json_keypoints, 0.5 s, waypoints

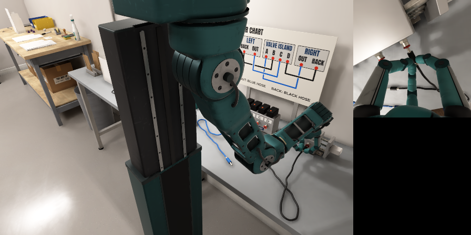R 93 507 918, -1 13 -99, 60 -79 -11, 4, tips 0 -7 149, 15 9 151, -5 3 148. Base. Camera 382 -292 1575, -68 48 -55, 61 79 -7
{"arm": {"points": [94.7, 491.9, 1036.7, 85.9, 516.4, 919.0, 100.2, 497.5, 916.4], "thumb": [0.0, -7.0, 148.8], "index": [15.0, 8.7, 151.4], "middle": [-5.4, 3.1, 148.2]}, "base": [0.0, 0.0, 0.000]}

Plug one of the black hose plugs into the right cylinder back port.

{"arm": {"points": [93.0, 505.6, 1038.7, 76.1, 540.6, 922.4, 106.4, 501.3, 916.9], "thumb": [0.0, 17.1, 131.3], "index": [-23.6, -13.1, 118.8], "middle": [22.4, -12.8, 121.3]}, "base": [-0.2, 0.0, 0.000]}
